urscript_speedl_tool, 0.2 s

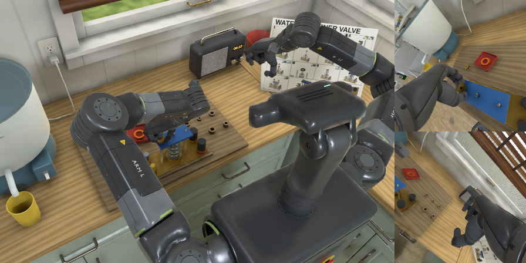R 228 690 865, 0 100 0, -67 0 75, 31, tips 16 15 107, 16 78 108, 6 44 74, -10 40 66, -21 39 60. L -77 842 699, 0 100 -1, 98 -1 -18, 19, tips 16 -30 124, 24 -64 125, 6 -64 125, -10 -40 61, -21 -40 55. Base. Camera 994, 3 75 66, 100 -5 0

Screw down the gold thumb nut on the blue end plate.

speedl(in_tool([0.001, 0.001, 0.000, 0.00, 0.00, 0.00]), a=5) # right
rq_move(173) # right
set_thumb([0.000, 0.000, 0.000]) # right
set_index([0.000, 0.000, 0.000]) # right
set_middle([0.000, 0.000, 0.000]) # right
set_ring([0.000, 0.000, 0.000]) # right
set_little([0.000, 0.000, 0.000]) # right
speedl(in_tool([0.000, 0.002, 0.005, 0.02, 0.01, 2.10]), a=5) # left
rq_move(244) # left
set_thumb([0.000, 0.000, 0.000]) # left
set_index([0.000, 0.000, 0.000]) # left
set_middle([0.000, 0.000, 0.000]) # left
set_ring([0.001, -0.005, -0.006]) # left
set_little([-0.003, 0.001, -0.007]) # left
set_base([0.000, 0.000, 0.00])
